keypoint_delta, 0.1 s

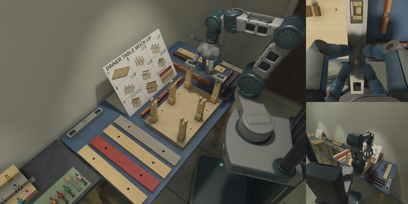R 257 833 928, 0 100 0, 100 0 10, 39, tips 0 -29 157, 28 0 157, 0 29 157, -28 0 157. Base. Camera 1881, 0 76 65, 100 0 0

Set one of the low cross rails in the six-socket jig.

R499502500515500501486500499t500509496i486500494m500486494r514500494 B500500500
